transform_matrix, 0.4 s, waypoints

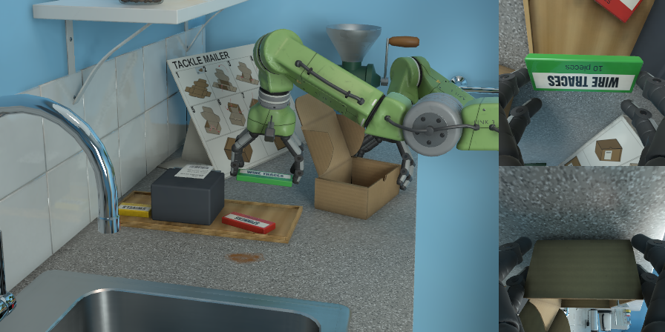R 458 -85 34, 13 54 -83, -98 18 -3, 104, tips 19 -60 147, 18 60 147, -18 62 146, -18 -62 146. L 629 146 92, 15 -20 -97, 95 31 8, 107, tips 18 63 146, 18 -60 146, -18 -54 147, -18 55 147. Base. Camera 121 1423 532, 37 -88 -30, -92 -40 1
right matrix: -0.130 -0.983 0.127 0.458 -0.821 0.178 0.542 -0.085 -0.556 -0.034 -0.831 0.034; gripper: 0.104; thumb: 0.019 -0.060 0.147; index: 0.018 0.060 0.147; middle: -0.018 0.062 0.146; ring: -0.018 -0.062 0.146
left matrix: -0.287 0.946 0.151 0.629 0.928 0.313 -0.200 0.146 -0.236 0.083 -0.968 0.092; gripper: 0.107; thumb: 0.018 0.063 0.146; index: 0.018 -0.060 0.146; middle: -0.018 -0.054 0.147; ring: -0.018 0.055 0.147
base: 0.000 0.000 0.000

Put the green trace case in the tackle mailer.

right matrix: -0.129 -0.984 0.126 0.458 -0.821 0.178 0.542 -0.085 -0.555 -0.034 -0.831 0.034; middle: -0.018 0.024 0.145; ring: -0.018 -0.026 0.146
left matrix: -0.337 0.916 0.220 0.582 0.906 0.379 -0.190 0.154 -0.257 0.135 -0.957 0.112; gripper: 0.091; thumb: 0.018 0.059 0.146; index: 0.018 -0.055 0.147; middle: -0.018 -0.055 0.147
